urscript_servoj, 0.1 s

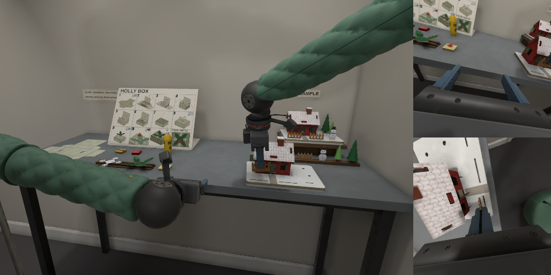R joints 60 68 -98 111 50 -60 146, 614 -453 71, 17 -11 -98, -99 -2 -17, 2. L joints 30 4 -97 91 -46 -93 98, 519 -248 37, 97 1 -26, 1 -100 0, 92. Torso joints 930. Base. Camera -32 -415 334, 94 19 -28, 20 -98 0
servoj([1.0455, 1.1933, -1.7180, 1.9301, 0.8811, -1.0461, 2.5529]) # right
rq_move(249) # right
servoj([0.5156, 0.0744, -1.6990, 1.5806, -0.8016, -1.6265, 1.7145]) # left
rq_move(41) # left
set_torso([0.930])
set_base([0.000, 0.000, 0.0000])

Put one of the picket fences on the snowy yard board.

servoj([1.0377, 1.1856, -1.7273, 1.9200, 0.8687, -1.0312, 2.5621]) # right
rq_move(254) # right
servoj([0.5150, 0.0743, -1.6998, 1.5803, -0.8029, -1.6271, 1.7152]) # left
set_base([0.000, 0.000, 0.0003])
